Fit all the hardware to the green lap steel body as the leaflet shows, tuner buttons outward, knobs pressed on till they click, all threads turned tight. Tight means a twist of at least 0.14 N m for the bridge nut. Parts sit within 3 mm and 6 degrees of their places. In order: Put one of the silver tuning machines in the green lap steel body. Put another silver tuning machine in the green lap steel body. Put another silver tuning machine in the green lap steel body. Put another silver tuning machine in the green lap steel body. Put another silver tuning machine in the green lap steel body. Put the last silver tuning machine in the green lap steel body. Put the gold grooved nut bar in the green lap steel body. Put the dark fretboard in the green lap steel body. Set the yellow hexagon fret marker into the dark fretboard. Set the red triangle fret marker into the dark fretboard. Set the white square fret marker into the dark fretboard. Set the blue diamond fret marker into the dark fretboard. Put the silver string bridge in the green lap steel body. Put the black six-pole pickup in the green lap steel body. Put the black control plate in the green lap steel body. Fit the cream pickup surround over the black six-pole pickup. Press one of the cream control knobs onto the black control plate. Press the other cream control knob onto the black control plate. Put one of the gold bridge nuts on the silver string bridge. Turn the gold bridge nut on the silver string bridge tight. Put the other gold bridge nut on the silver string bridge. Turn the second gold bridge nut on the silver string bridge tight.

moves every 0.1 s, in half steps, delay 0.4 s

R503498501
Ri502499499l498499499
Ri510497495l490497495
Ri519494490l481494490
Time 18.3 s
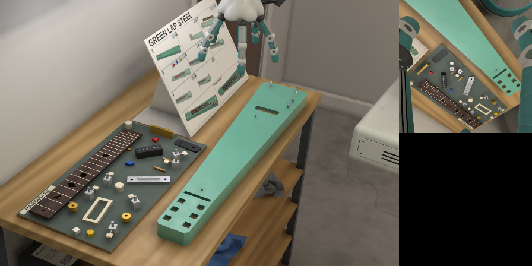C533 R529662590500600500445500417158t500410647i585472647m553573647r447573647l415472647e610551552

Ri518494489l482494489
Ri517495487l483495487
Ri509497492l491497492
Ri509497492l491497492
hold
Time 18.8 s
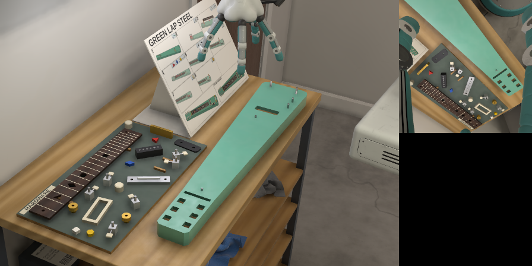C533 R528662590500600500445500417158t500410647i600467640m553573647r447573647l400467640e610551552

Ri504499496l496499496
B504502504
B513508512
B525515523
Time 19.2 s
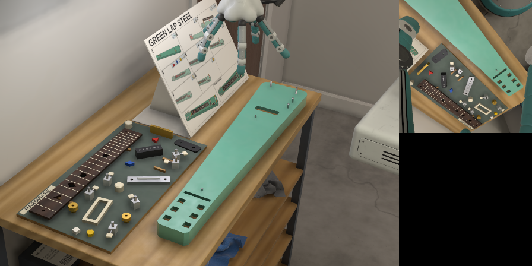C533 R528662590500600500445500417158t500410647i611464631m553573647r447573647l389464631e610551552

B534521531
B537523534
B533520530
B523514522
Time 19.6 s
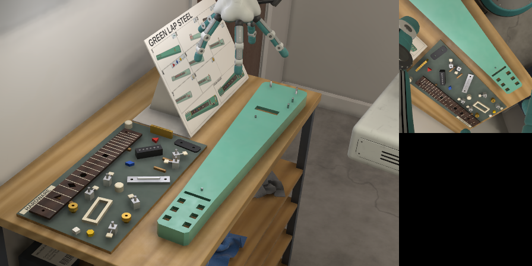C533 R524661588500600500447500415158t500410647i613463629m553573647r447573647l387463629e607551552

B510506510
R514494503
hold
hold
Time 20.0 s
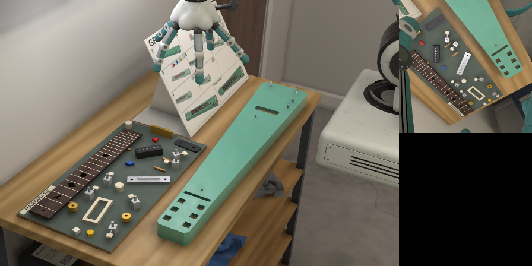C533 R500662576501600500455500411158t500410647i613463629m553573647r447573647l387463629e588551548

hold
hold
hold
hold
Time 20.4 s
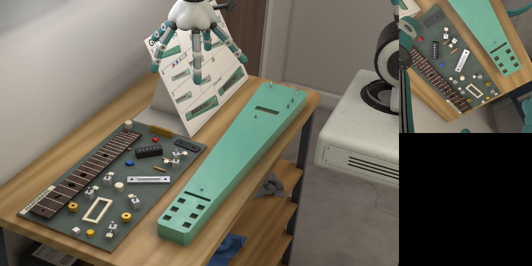C533 R501661575500600500456500410158t500410647i613463629m553573647r447573647l387463629e586550547

hold
R497498493500488500500t500503500m498498500r502497500
R486498482500472500500t500507500m496495500r504495500
R475498471500456500500t500509500m495493500r505493500
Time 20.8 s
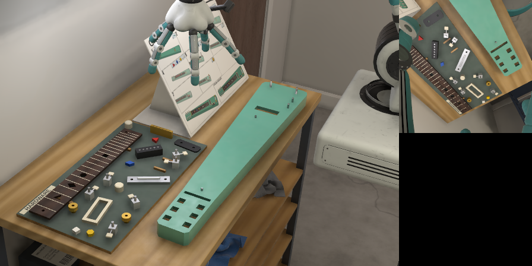C533 R500662575500600500456500410158t500410647i613463629m553573647r447573647l387463629e585551548

R470498465500444500500t500510500m494492500r506492500
R465500456500432500500t500509500m494492500r506492500
R461498453498426501500t500507500m494491500r506492500
R460498451498424501500t500505500m494491500r506491500
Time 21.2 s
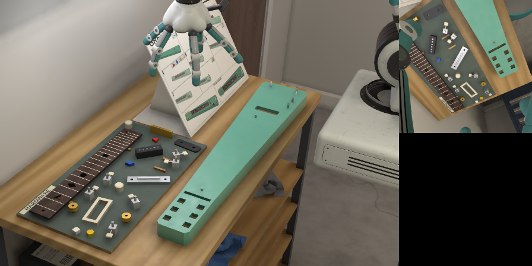C533 R498662572500600500468500405153t500416647i613463629m550569647r450568647l387463629e584551547

R460500450499424503500t500505500m494491500r506491500
R460510450501424502500t500506500m494491500r506491500
R460528451500424500500t500507500m494491500r506491500
R461562453498426501500t500508500m493491500r507491500
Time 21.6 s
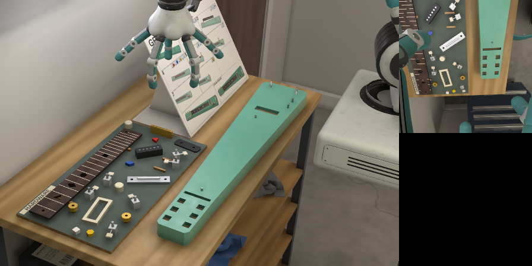C533 R490662564501600500512500401132t500426647i613463629m543560647r457559647l387463629e579553546

R463592457498432501500t500508500m493491500r507491500
R470612465499444503500t500508500m493491500r507491500
R478620472499456503500t500508500m493491500r507491500
R485624480499468503500t500509500m493491500r507491500
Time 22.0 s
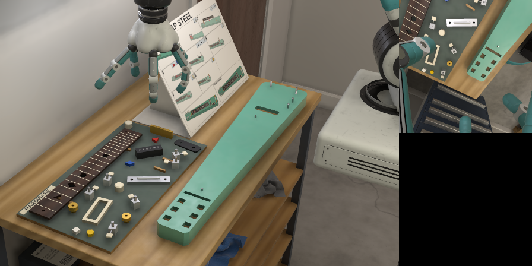C533 R480667552501600501569500427106t500435647i613463629m535547647r465547647l387463629e571556544

R489626485499476503500t500509500m493490500r507490500
R494626490501482502500t500510500m493490500r507490500
R497622493501488502500t500511500m493490500r507490500
R500606496498494501500t500511499m493491499r507491499
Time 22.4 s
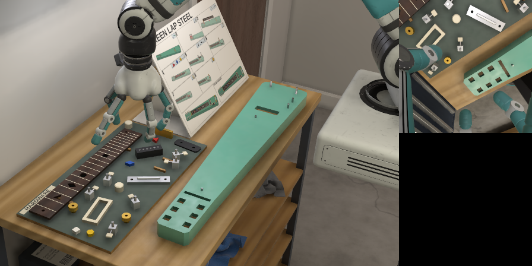C533 R473691544500600500591500460081t500445647i613463629m526536647r474536647l387463629e556565542

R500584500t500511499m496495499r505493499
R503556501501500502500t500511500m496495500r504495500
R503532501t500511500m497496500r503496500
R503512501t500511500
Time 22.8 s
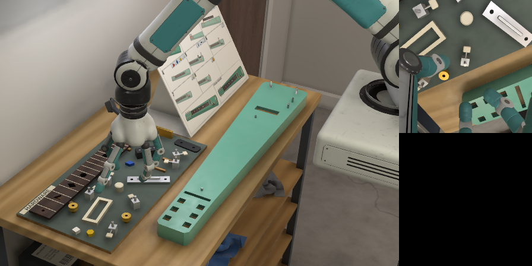C533 R471718542500600500596500471053t500458647i613463629m518525647r482525647l387463629e542578541

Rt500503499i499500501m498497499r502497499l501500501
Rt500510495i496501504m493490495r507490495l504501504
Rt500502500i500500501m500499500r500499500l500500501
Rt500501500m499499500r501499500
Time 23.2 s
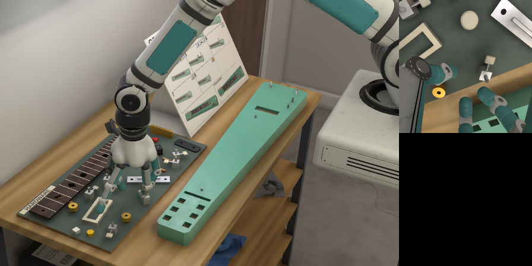C533 R471729542500600500596500472033t500472647i613463629m513519647r487518647l387463629e535587541

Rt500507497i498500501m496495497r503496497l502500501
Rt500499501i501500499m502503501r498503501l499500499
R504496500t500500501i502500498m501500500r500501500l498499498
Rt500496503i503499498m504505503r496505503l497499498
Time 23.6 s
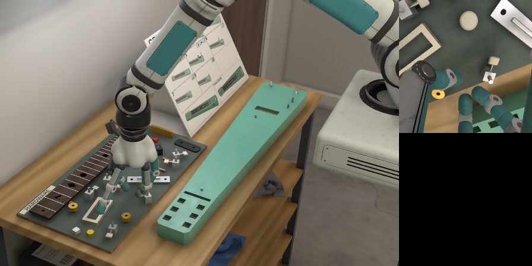C533 R471729542500600500596500472021t500479645i612464630m510514645r490513645l388464630e535587541

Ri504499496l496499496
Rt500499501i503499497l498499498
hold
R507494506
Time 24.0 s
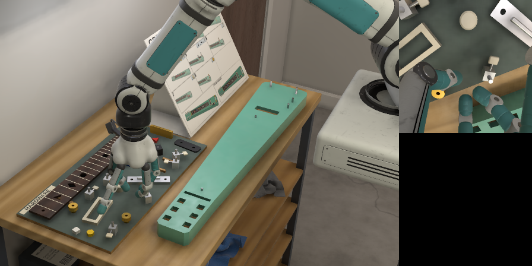C533 R471729542500600500596500472021t500480645i610465632m510514645r490514645l390464632e535587541

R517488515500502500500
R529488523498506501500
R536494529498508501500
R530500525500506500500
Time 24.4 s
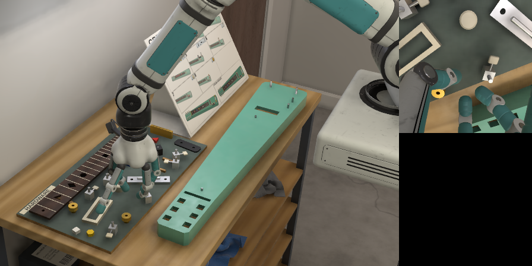C533 R471729542500600500596500472026t500479646i613464629m512517647r488517647l387463629e535587541

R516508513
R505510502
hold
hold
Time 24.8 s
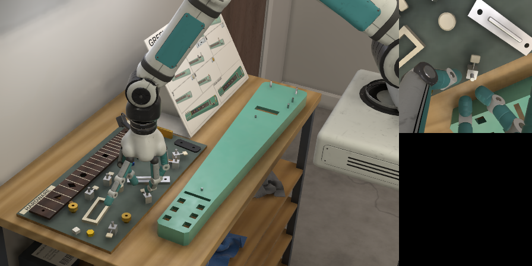C533 R476728547499600499595500468026t500479646i613464629m512517647r488517647l387463629e538583543

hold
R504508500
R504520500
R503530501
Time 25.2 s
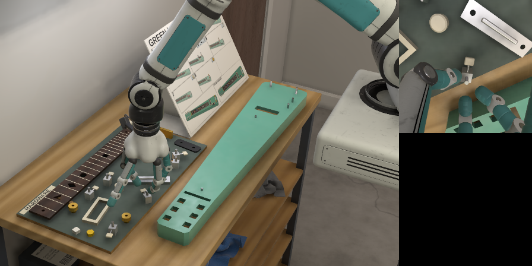C533 R477729547500600500594500467026t500479646i613464629m512517647r488517647l387463629e537584544

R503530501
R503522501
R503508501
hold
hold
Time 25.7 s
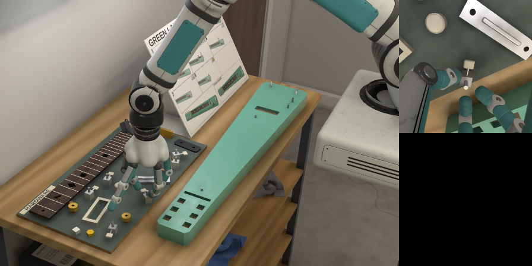C533 R478733547500600500594500467026t500479646i613464629m512517647r488517647l387463629e536586544

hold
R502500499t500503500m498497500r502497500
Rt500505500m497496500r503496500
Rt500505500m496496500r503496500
